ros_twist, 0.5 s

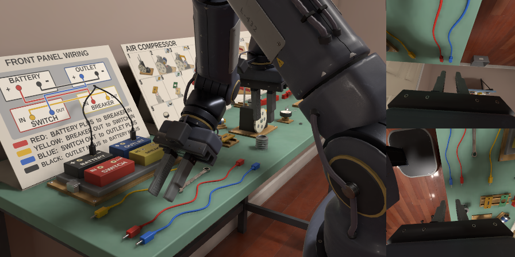R 386 -178 130, 0 -15 -99, 100 -3 0, 24. L 398 176 77, 2 71 -71, -100 3 0, 24. Base. Camera 16 619 374, 56 -77 -30, -81 -58 0

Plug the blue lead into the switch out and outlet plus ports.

right_twist: {linear: {x: 0.001, y: 0.001, z: 0.000}, angular: {x: 0.00, y: 0.00, z: 0.00}}
right_gripper: {position: 0.024}
left_twist: {linear: {x: 0.000, y: 0.012, z: -0.016}, angular: {x: 0.00, y: 0.00, z: 0.00}}
left_gripper: {position: 0.024}
cmd_vel: {linear: {x: 0.000, y: 0.000}, angular: {z: 0.000}}
